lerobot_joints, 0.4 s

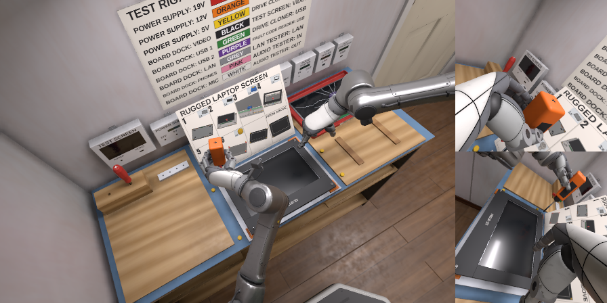R joints 95 56 -94 99 110 -45 -20, 677 -135 962, 0 -14 -99, 28 95 -14, 71, tips 9 -10 133, 16 107 136, 6 47 80, -11 43 72. L joints 36 23 -32 102 -24 -80 137, 773 191 1021, 89 -31 -34, -33 -94 -1, 36, tips 14 -23 134, 24 -75 135, 6 -75 135, -12 -75 131. Torso joints 680. Base. Camera 339 297 1726, 51 -17 -85, -46 -88 -10
{"right_j1.pos": 94.9, "right_j2.pos": 56.0, "right_j3.pos": -94.2, "right_j4.pos": 98.6, "right_j5.pos": 110.4, "right_j6.pos": -45.0, "right_j7.pos": -20.1, "right_grip.pos": 68, "right_thumb_x.pos": 8.8, "right_thumb_y.pos": -9.7, "right_thumb_z.pos": 133.1, "right_index_x.pos": 16.5, "right_index_y.pos": 107.3, "right_index_z.pos": 135.7, "right_middle_x.pos": 6.4, "right_middle_y.pos": 47.1, "right_middle_z.pos": 80.1, "right_ring_x.pos": -10.6, "right_ring_y.pos": 43.4, "right_ring_z.pos": 71.5, "left_j1.pos": 36.5, "left_j2.pos": 22.5, "left_j3.pos": -32.0, "left_j4.pos": 102.5, "left_j5.pos": -24.4, "left_j6.pos": -79.9, "left_j7.pos": 136.7, "left_grip.pos": 34, "left_thumb_x.pos": 14.1, "left_thumb_y.pos": -23.2, "left_thumb_z.pos": 133.8, "left_index_x.pos": 23.9, "left_index_y.pos": -74.6, "left_index_z.pos": 135.4, "left_middle_x.pos": 6.4, "left_middle_y.pos": -75.2, "left_middle_z.pos": 135.1, "left_ring_x.pos": -11.6, "left_ring_y.pos": -75.5, "left_ring_z.pos": 131.1, "t1.pos": 680.0, "forward.pos": 0.0, "left.pos": 0.0, "turn_left.pos": 0.0}

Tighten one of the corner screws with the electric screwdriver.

{"right_j1.pos": 94.9, "right_j2.pos": 56.1, "right_j3.pos": -94.2, "right_j4.pos": 98.6, "right_j5.pos": 110.4, "right_j6.pos": -45.0, "right_j7.pos": -20.1, "right_grip.pos": 68, "right_thumb_x.pos": 8.9, "right_thumb_y.pos": -9.9, "right_thumb_z.pos": 133.4, "right_index_x.pos": 16.5, "right_index_y.pos": 111.8, "right_index_z.pos": 134.0, "right_middle_x.pos": 6.5, "right_middle_y.pos": 47.1, "right_middle_z.pos": 80.2, "right_ring_x.pos": -10.6, "right_ring_y.pos": 43.4, "right_ring_z.pos": 71.6, "left_j1.pos": 35.8, "left_j2.pos": 22.6, "left_j3.pos": -32.3, "left_j4.pos": 102.3, "left_j5.pos": -24.7, "left_j6.pos": -79.2, "left_j7.pos": 137.3, "left_grip.pos": 20, "left_thumb_x.pos": 16.1, "left_thumb_y.pos": -67.2, "left_thumb_z.pos": 115.9, "left_index_x.pos": 22.0, "left_index_y.pos": -48.7, "left_index_z.pos": 126.4, "left_middle_x.pos": 5.8, "left_middle_y.pos": -61.8, "left_middle_z.pos": 131.1, "left_ring_x.pos": -11.4, "left_ring_y.pos": -69.0, "left_ring_z.pos": 129.4, "t1.pos": 679.8, "forward.pos": -0.1, "left.pos": 0.1, "turn_left.pos": 0.0}
